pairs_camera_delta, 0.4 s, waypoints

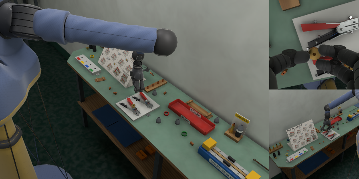R 14 -4 1708, -3 78 62, 33 60 -73, 12, tips 0 -20 159, 15 17 161, -15 14 160. Base. Camera 1163, 2 -78 -63

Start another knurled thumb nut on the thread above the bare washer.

position x=+61 y=+32 z=-30 rotation rx=+0.6 ry=-19.5 rz=-16.0 grip=-12 thumb thumb_x=+0 thumb_y=+5 thumb_z=-3 index index_x=+0 index_y=-7 index_z=-3 middle middle_x=+0 middle_y=-3 middle_z=-1 | base forward=+0 left=+0 turn_left=+0.0
